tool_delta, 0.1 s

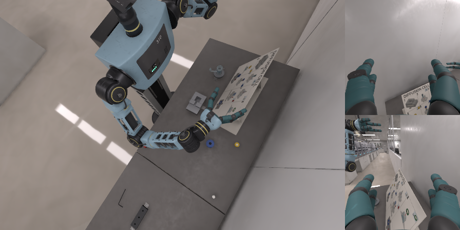R 103 625 238, 73 7 68, 68 1 -73, 112, tips 19 -66 131, 19 66 131, -19 66 131, -19 -66 131. L 269 417 651, 57 7 -82, -82 8 -56, 112, tips 19 66 131, 19 -66 131, -19 -66 131, -19 66 131. Base. Camera 995, -18 94 30, 98 19 0

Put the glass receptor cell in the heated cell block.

R500500500500500500500 L479517507491493501482t500488500i500512500m500512500r500488500 B500500500
